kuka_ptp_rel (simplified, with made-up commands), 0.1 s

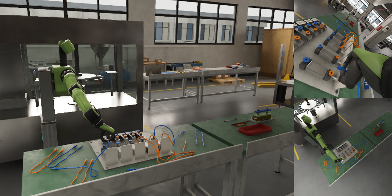R joints -54 84 24 61 87, 191 -780 994, -3 -5 -100, 100 -9 -2, 0, tips 18 36 106, 19 56 108, 6 45 63, -10 42 56. Torso joints 781. Base. Camera -200 -2118 1629, 43 87 -24, 90 -44 1

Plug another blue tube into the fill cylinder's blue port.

PTP_REL {A1 1.54, A2 0.17, A3 -0.28, A4 -3.44, A5 0.95}
GRIP(0.4)
SET_thumb({thumb_x 0.0, thumb_y 3.0, thumb_z -2.0})
SET_index({index_x 0.0, index_y -2.0, index_z -2.0})
